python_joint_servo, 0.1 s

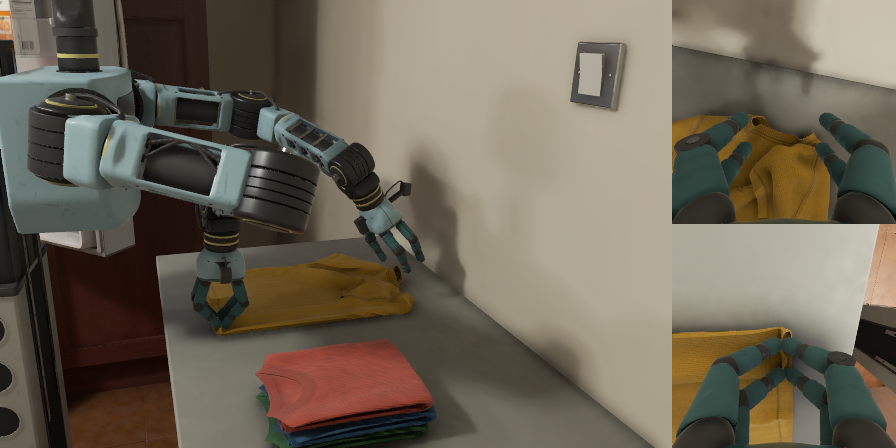R joints 82 28 -111 130 -108 76 101, 252 -58 802, -7 -1 -100, -100 -7 7, 0, tips 19 -9 128, 19 5 127, -19 8 129, -19 -6 128. L joints 84 14 -99 74 -123 68 -4, 620 35 863, 49 4 -87, 24 -97 9, 73, tips 19 44 131, 19 -44 131, -19 -45 131, -19 45 131. Torso joints 666. Base. Camera 233 -1050 1292, 22 93 -30, 98 -22 2
right.servo_j([1.426, 0.495, -1.944, 2.273, -1.893, 1.322, 1.765])
right.gripper.move(0.000)
right.move_thumb(0.019, -0.009, 0.128)
right.move_index(0.019, 0.005, 0.127)
right.move_middle(-0.019, 0.008, 0.129)
right.move_ring(-0.019, -0.006, 0.128)
left.servo_j([1.460, 0.237, -1.729, 1.295, -2.141, 1.188, -0.078])
left.gripper.move(0.073)
left.move_thumb(0.019, 0.044, 0.131)
left.move_index(0.019, -0.044, 0.131)
left.move_middle(-0.019, -0.045, 0.131)
left.move_ring(-0.019, 0.045, 0.131)
torso.move(0.666)
base.move(0.000, 0.000, 0.000)

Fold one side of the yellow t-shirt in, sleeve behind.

right.move_thumb(0.019, 0.007, 0.120)
right.move_index(0.019, -0.018, 0.112)
right.move_middle(-0.019, -0.018, 0.112)
right.move_ring(-0.019, 0.018, 0.113)
left.servo_j([1.435, 0.204, -1.775, 1.260, -2.191, 1.135, -0.140])
left.gripper.move(0.074)
left.move_thumb(0.019, 0.046, 0.131)
left.move_index(0.019, -0.045, 0.131)
